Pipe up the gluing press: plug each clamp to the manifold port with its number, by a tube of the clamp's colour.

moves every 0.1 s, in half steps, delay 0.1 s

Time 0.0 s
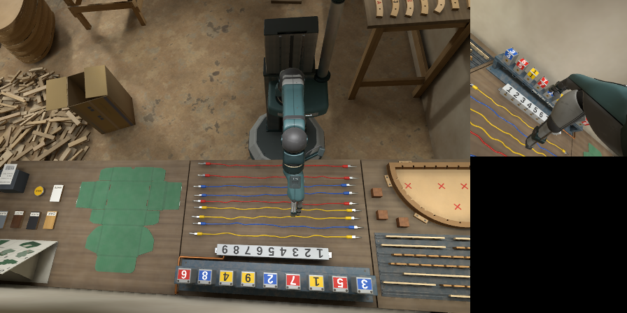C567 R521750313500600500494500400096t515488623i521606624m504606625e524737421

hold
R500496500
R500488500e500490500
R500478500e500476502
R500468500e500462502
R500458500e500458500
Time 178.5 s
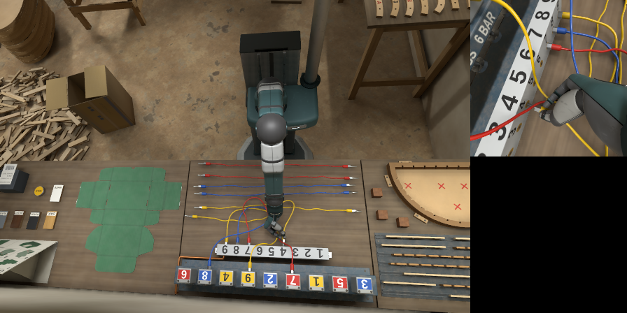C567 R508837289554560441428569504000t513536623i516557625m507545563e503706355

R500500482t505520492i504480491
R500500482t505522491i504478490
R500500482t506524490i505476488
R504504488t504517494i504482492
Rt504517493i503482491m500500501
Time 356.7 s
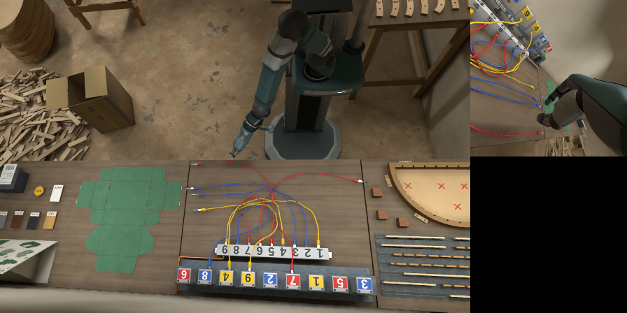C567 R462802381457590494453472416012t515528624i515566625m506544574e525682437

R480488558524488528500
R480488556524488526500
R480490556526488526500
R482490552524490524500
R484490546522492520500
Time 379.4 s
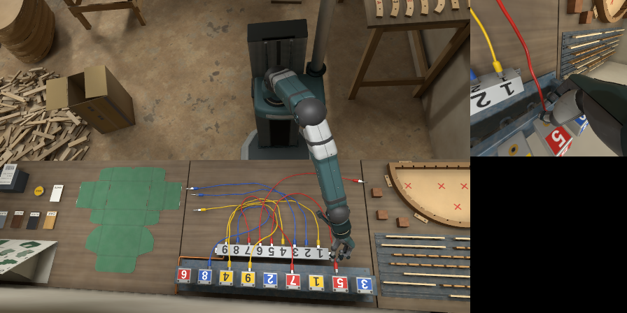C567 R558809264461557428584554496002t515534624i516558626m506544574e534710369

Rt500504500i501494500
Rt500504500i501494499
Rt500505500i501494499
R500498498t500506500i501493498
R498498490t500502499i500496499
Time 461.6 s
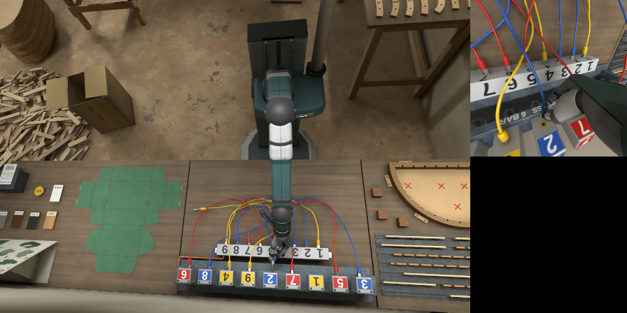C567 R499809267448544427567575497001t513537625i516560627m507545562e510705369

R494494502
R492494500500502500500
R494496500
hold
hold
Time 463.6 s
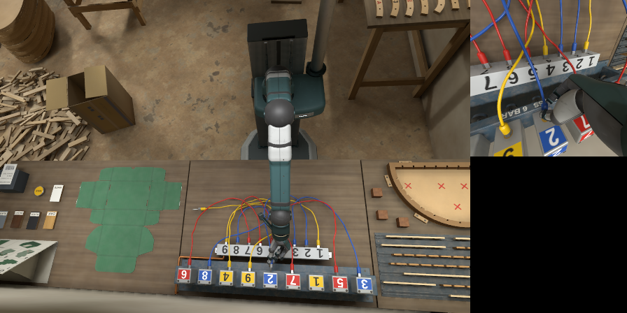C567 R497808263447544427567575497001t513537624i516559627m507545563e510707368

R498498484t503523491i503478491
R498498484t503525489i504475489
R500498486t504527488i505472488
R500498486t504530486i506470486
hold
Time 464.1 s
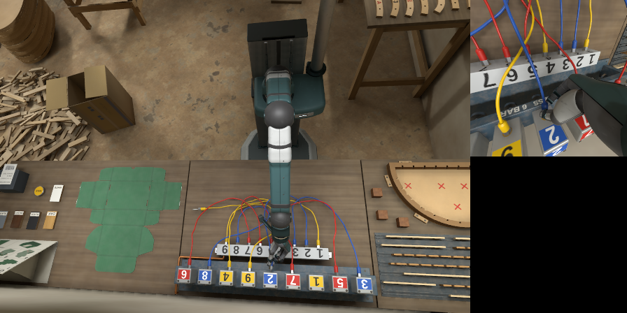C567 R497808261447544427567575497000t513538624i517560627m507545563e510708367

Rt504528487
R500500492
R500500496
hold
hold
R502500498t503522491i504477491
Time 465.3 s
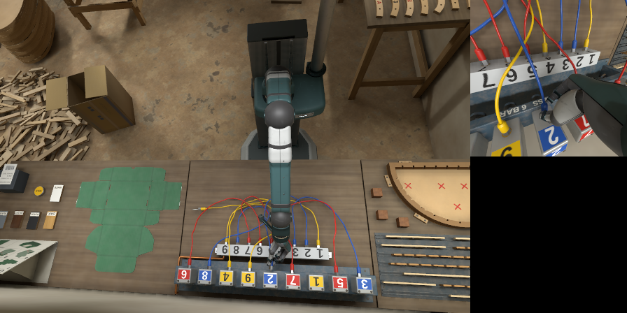C567 R497809263447544427567575497006t513533624i516563626m507545563e510706368

R498502526t502497501m500499507
Ri500498500m500500505
R498500506
Rm499500502
Rm499500502
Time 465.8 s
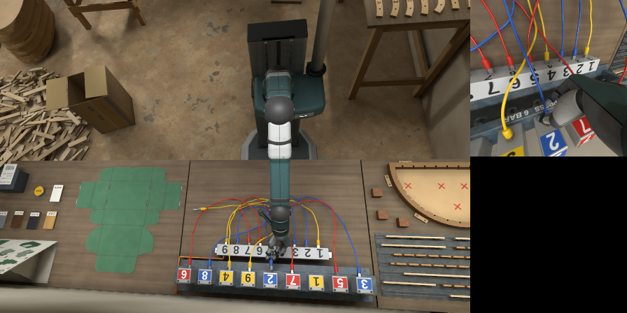C567 R497809267448543427566575497010t515529625i515565626m507544570e510704370

Rm500500502
Rm500500502
Rm500500502
Rm500500502
Rt501506500i501494500
R500500498
Rt501506500i501493500
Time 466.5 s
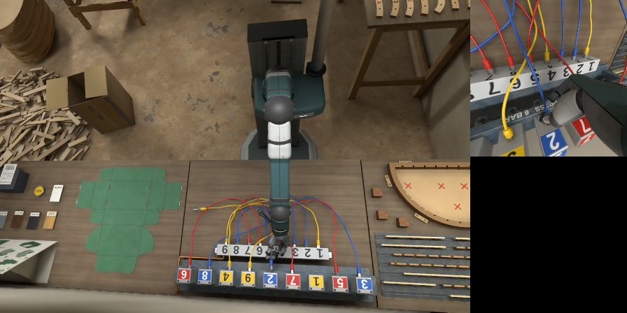C567 R497809267448543427566575497004t515533625i516560626m506543574e510704370

Rt500506500i501493500
Rt500505500i501494500
Rt500506499i501493499
Rt500506499i501493498
Rt500507499i501493498
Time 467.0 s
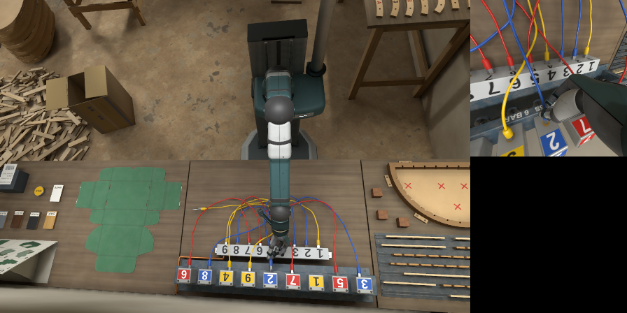C567 R497809267448543427566575497000t516538625i517554626m506543574e510704369

Rt500507498
Rt501516494i503483494m500500498
Rt502525489i504473488m500500497
R500500498t502528487i504471486m500500497
R500500498t501528487m500500497
R498498492m500500497
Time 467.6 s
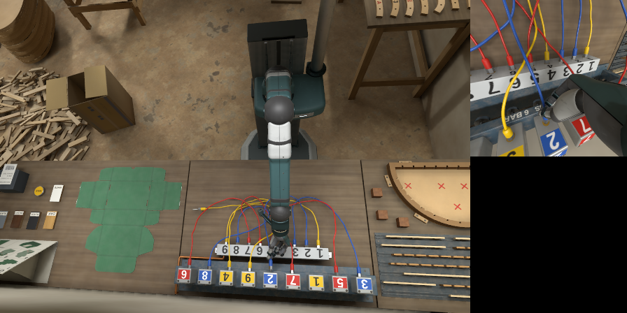C567 R497809267448543427566575497000t516538625i517552626m506543571e510704369

R498498484m500500497
R496496478m500500497
R498496470m500500497
R500496464m500500497
R500496460m500500497
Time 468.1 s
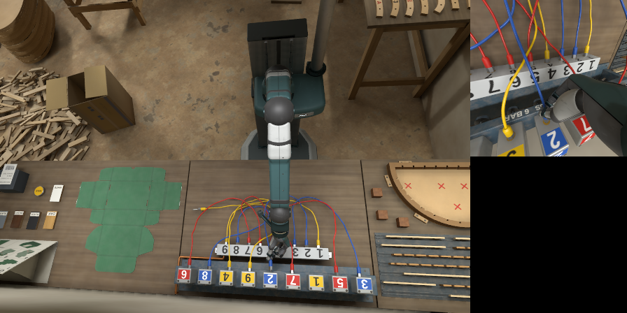C567 R497809265447544427566575498000t515538625i517552626m507544566e509706368

R496494464
R496492474m500501498
R496494472
R498496472496500500500m500501499
R496494472
R496494474
R496496480
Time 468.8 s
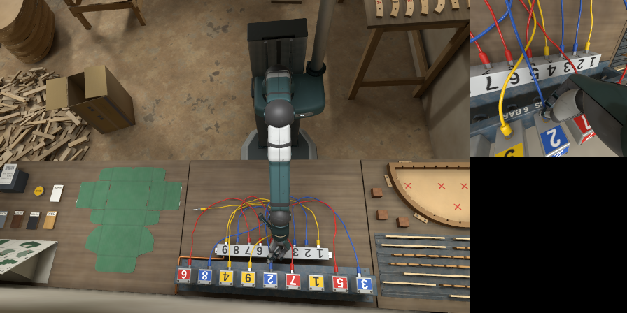C567 R496809263447544428566575498000t515538625i517552626m506545563e509707367

R498498488
R500498494
R502500498
hold
R500498496
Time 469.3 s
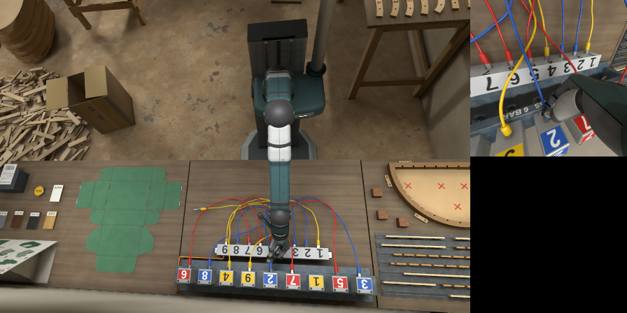C567 R497809263447544427566575497000t515538625i517552626m507545563e510706368

R502498496
hold
Ri505474487
Rt502520492i503482492m500500502
Rt500503498i500500498m500499506
Rt500491500i498512500m500497509
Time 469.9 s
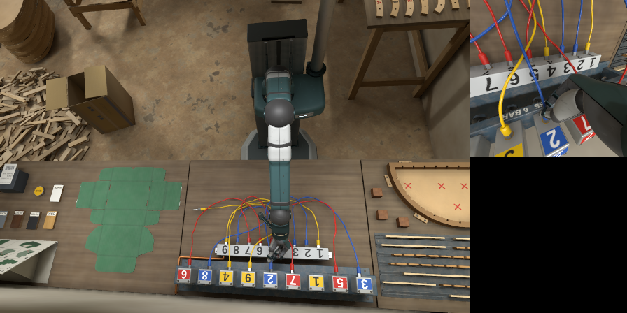C567 R497809263447543427566575497000t516539625i518552626m506545564e510706368

Rt499488500i497514500m500499508
Rt499487500i497514500m500500506
Rt500494500i499507500m500500502
Rt500499500i500501500m500501501
R498500500
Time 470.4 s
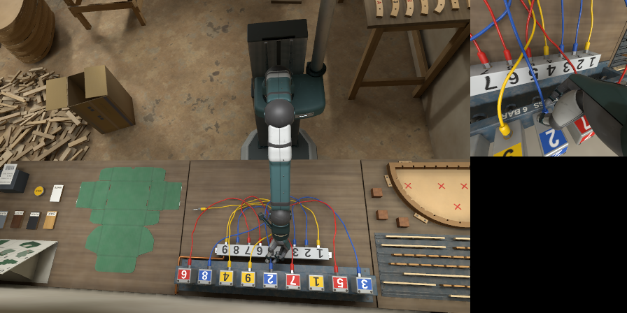C567 R497809263448543427566575497013t515527624i515567625m507543574e510706368

hold
R502498502t500501500
R516482506500498500500
R528464516500496500500
R524446540500498498500
R508440562498504496500
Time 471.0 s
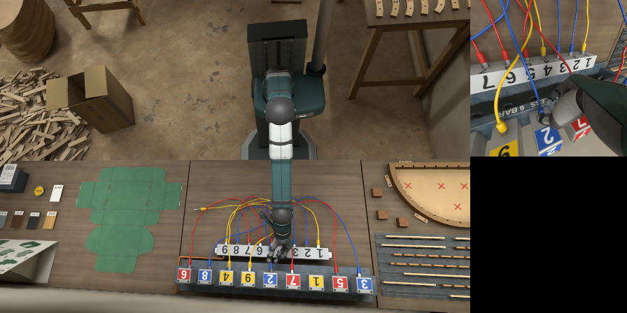C567 R500804265449543426566575498011t515528624i515566625m507544574e511701372

R478454576494516490500
R450478582492528486500
R436496580490534484500
R432504574490534484500
R432506570490534484500
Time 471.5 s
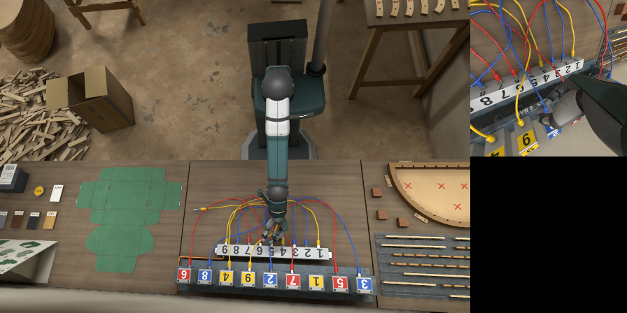C567 R491797285440544434572567480011t515528624i515566625m507544574e507688385

R434506564490534484500
R434508558488534484500
R434510554488534484500
R432510548488534484500
R432512542488534484500
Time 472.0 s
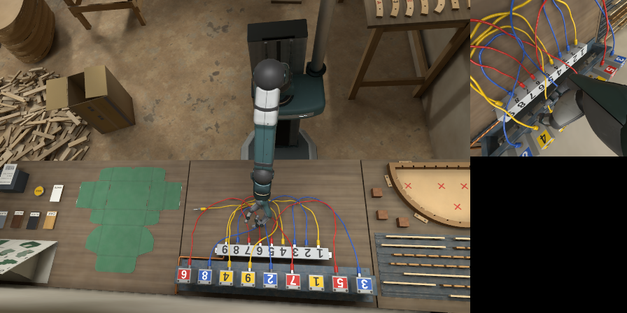C567 R475799301429548449570553452011t515528624i515566625m507544574e502685391

R432516536486534484500
R434518534486534484500
R432518530484534484500
R432518526484532484500
R432520520484532484500
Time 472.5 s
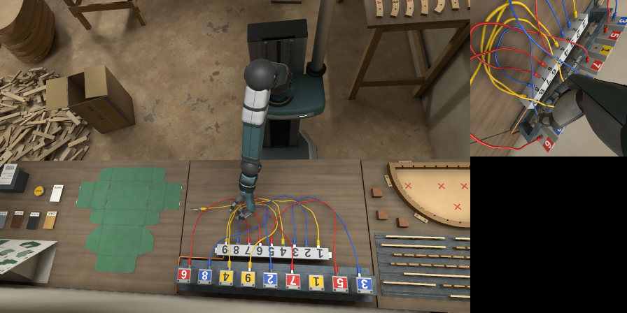C567 R458803310423554464559535427011t515528624i515566625m507544574e495687390

R432522518484532484500
R432522516482532484500
R432524516482530484500
R430528518482530486500
R428534518480530486500
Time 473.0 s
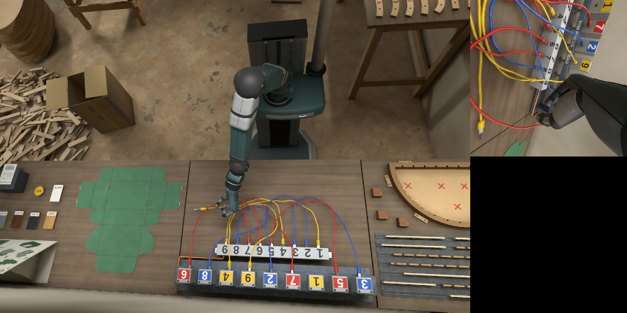C567 R441809315424561477539515409011t515528624i515566625m507544574e485692387

R428546520480530486500
R428556524480530486500
R436564524484526490500
R446568522488520492500
R462564518492514496500
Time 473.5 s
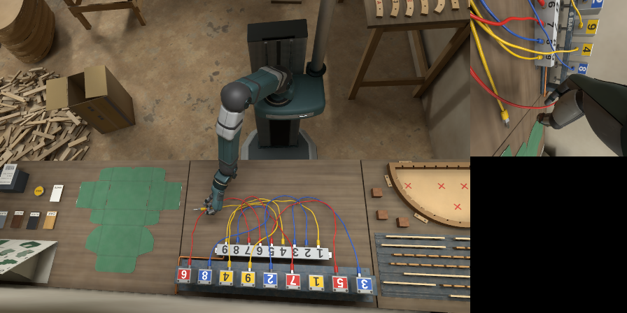C567 R424823320427566486516497401011t515528624i515566625m507544574e472705381

R472556516494510498500
R482542512496506498500
R486530508498504500500
R494516504500502500500
R498504502
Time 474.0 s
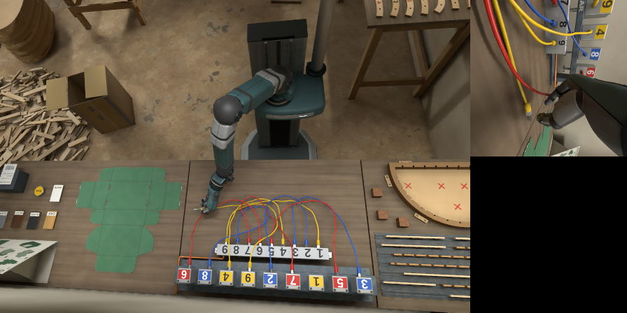C567 R418835323427567488509493401011t515528624i515566625m507544574e467714378

hold
hold
R500500500
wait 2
R500516500500502496500
R498530498500502494500
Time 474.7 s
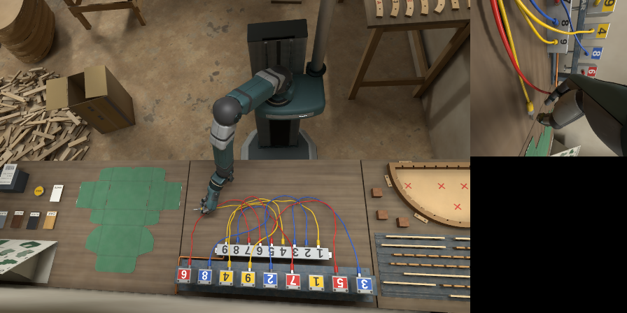C567 R418835324427568489509493401011t515528624i515566625m507544574e466715378

R498538498500502494500
R500534500
R502530502
R500522500500500500500
R500512500
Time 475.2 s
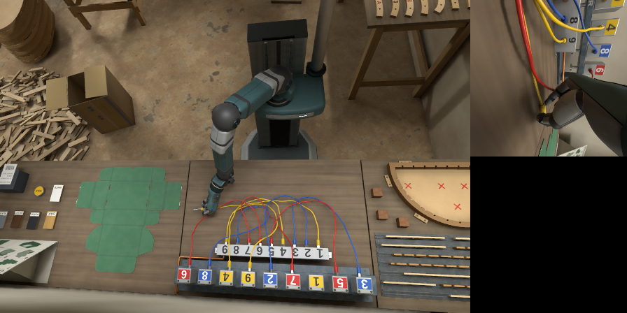C567 R418843324429570490507493401011t513529624i515566625m507544574e464721376

hold
Rt505499501
Rt505498501i500499500
R500508498t504503501i500495500
R500514498t504504501
R500522498i501494500
